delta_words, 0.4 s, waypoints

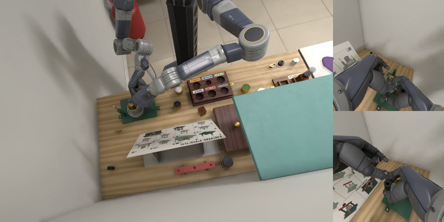R -246 796 347, 28 76 -59, -91 1 -42, 13, tips 14 31 124, 24 57 125, 7 60 126, -10 43 56, -22 42 51. L -267 728 331, -57 71 43, 60 0 80, 29, tips 16 -16 125, 15 -77 126, 6 -44 74, -10 -40 66, -21 -39 59. Base. Camera 999, -15 94 31, 99 16 0

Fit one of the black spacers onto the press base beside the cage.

R right 1 down 30 away 1 tipaway 0 close 13t502516495i499494498m499488494r499499500l500500500 L right 0 open 1t500500500m500500499r500500500l501500499
